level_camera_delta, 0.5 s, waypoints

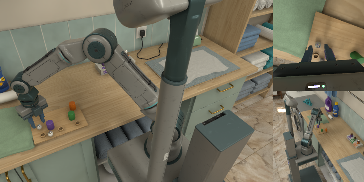R -414 725 622, -1 100 -1, 61 2 79, 35. Base. Camera 778, 3 64 77, 100 -4 0

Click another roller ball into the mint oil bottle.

R499519500501501500500 B500500500
